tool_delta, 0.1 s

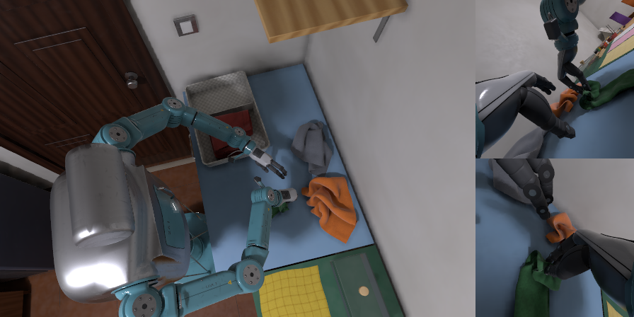R 114 1199 287, -1 100 0, 98 1 22, 4, tips 15 33 126, 23 50 126, 4 52 126. L 71 1157 393, 52 77 -37, -62 64 46, 90, tips 15 6 124, 21 -99 126, 4 -99 125. Base. Camera 2044, -7 93 37, 100 7 0

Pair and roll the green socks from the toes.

R500493492488500497496t502516495i498491497m501495497 L500500500500500500499t500500500i500500500m500500500
